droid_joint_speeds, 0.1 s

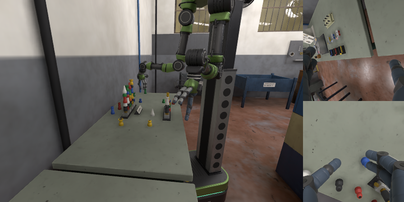R joints 33 1 94 -15 -68 -150, 421 -463 128, -8 14 -99, -47 87 17, 44, tips 0 -31 146, 12 30 147, -12 30 146. L joints 43 -6 116 0 -105 0, 405 523 242, 52 49 -70, -51 -47 -72, 126, tips 0 75 145, 12 -74 147, -12 -74 147. Torso joints 800. Base. Camera 658 1074 462, -20 -93 -29, -98 21 0

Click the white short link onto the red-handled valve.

[0.39, 0.54, -0.83, 0.16, 0.38, -0.34, 0.65, 0.000, 0.000, 0.000, 0.000, 0.000, 0.000, 0.000, 0.000, 0.000, 0.00, 0.00, 0.00, 0.00, 0.00, 0.00, 0.00, 0.000, 0.000, 0.000, 0.000, 0.000, 0.000, 0.000, 0.000, 0.000, 0.000, 0.000, 0.000, 0.00]
